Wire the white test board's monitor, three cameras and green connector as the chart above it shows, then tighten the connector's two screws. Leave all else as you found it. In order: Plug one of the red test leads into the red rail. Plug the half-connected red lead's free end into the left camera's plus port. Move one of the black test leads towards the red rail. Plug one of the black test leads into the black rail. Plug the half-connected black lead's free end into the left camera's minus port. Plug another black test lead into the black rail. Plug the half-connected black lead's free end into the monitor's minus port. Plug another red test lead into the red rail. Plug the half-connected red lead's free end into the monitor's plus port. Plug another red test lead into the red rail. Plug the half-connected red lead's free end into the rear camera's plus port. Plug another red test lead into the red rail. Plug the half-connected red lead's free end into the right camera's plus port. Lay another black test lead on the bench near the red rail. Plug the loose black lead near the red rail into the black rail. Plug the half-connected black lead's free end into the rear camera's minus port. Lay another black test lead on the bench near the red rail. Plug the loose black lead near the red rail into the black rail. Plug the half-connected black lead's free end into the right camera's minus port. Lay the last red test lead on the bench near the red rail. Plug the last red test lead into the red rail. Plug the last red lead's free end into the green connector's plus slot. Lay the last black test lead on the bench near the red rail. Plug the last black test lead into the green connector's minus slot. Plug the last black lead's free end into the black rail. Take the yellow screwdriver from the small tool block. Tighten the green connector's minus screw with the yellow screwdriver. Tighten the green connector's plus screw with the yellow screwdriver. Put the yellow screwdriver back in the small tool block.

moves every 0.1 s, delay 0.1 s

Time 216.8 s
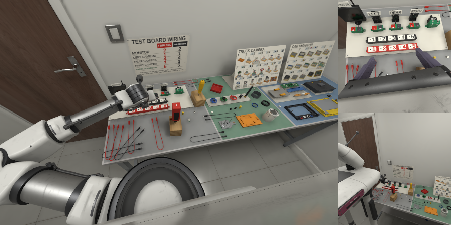C552 R469620361491580560595488529110e410569262 E489552

R495508484494502505500e500498496
R498504493497501502500e501499500
hold
hold
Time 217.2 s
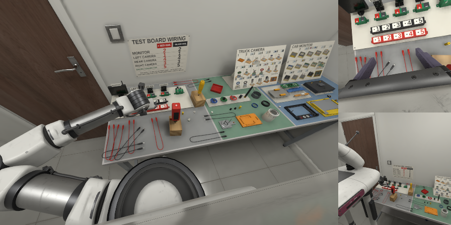C552 R467624353486584553596500527110e410569260 E489552

hold
hold
R511499502500500500460
R522502504500500500460
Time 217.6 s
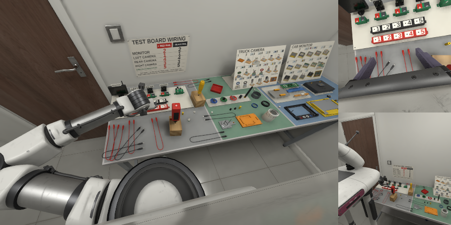C552 R467624353485584552596500527110e410569261 E489552

R525517505500500500460
R522533504
R513542502500500500460
R505544501500500500460
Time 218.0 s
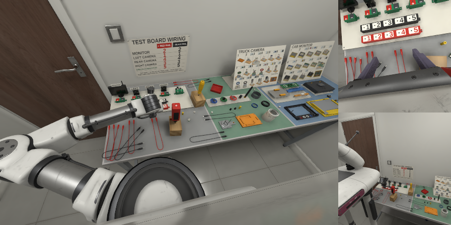C552 R477634355485584552596500527087e412573272 E489552

R501536500500500500460
R500525499500500500460
R500512499501501500471
hold
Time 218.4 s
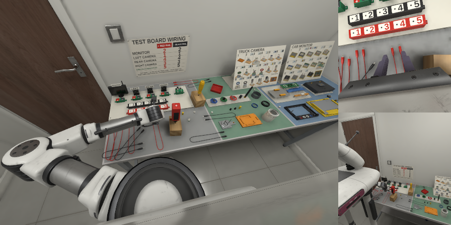C552 R478648355485584552596500527029e413582275 E489552

R500500500500500500500
hold
R499501501
R496507504
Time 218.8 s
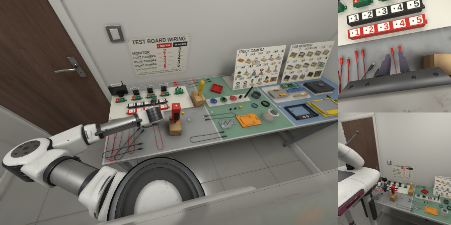C552 R478648355485584553596500527022e413583274 E489552

R493515508
R491521511
R490524511
R493522508
